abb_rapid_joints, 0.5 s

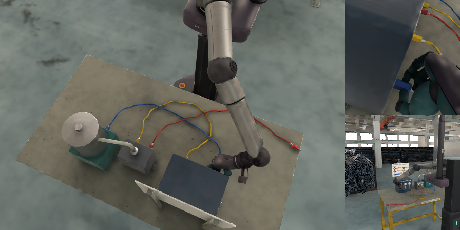R joints -25 101 45 36 87 -82 -12, 628 263 47, 38 -2 -93, -4 -100 0, 2, tips 15 36 104, 18 60 107, 7 45 62, -10 44 56, -22 42 51. Torso joints 929. Base. Camera 904 217 1209, -37 -19 -91, -40 91 -3
MoveAbsJ [-24.7,100.9,44.7,35.6,87.4,-82.3,-12.2], vmax, fine, tool0;
g_MoveTo 1.6;
Set_thumb [14.9,36.1,104.0];
Set_index [18.1,60.2,107.1];
Set_middle [6.6,45.2,62.3];
Set_ring [-9.8,43.5,55.6];
Set_little [-22.3,42.2,50.9];
Set_torso [929.2];
Set_base [0.0,0.0,0.0];

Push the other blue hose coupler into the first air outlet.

MoveAbsJ [-23.4,99.4,44.4,40.0,86.8,-82.2,-9.8], vmax, fine, tool0;
g_MoveTo 0.0;
Set_thumb [16.1,41.9,101.5];
Set_index [19.2,52.9,104.3];
Set_middle [6.6,44.9,61.8];
Set_ring [-9.9,43.1,55.3];
Set_little [-21.3,41.4,50.6];
Set_base [0.8,0.2,0.0];
